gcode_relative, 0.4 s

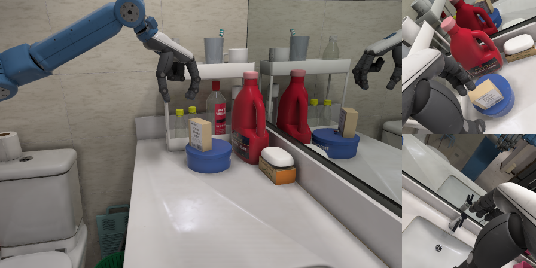R 640 44 1297, 0 0 -100, 100 0 0, 136, tips 21 -15 175, 30 148 177, 6 149 178, -18 150 173, -40 147 146. L 627 658 1075, 0 0 -100, -91 -41 0, 62, tips 21 -25 176, 34 -108 178, 9 -108 178, -14 -57 94, -30 -56 84. Camera 543 -163 1226, 17 93 -33, 98 -19 -2

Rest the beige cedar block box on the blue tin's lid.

M2
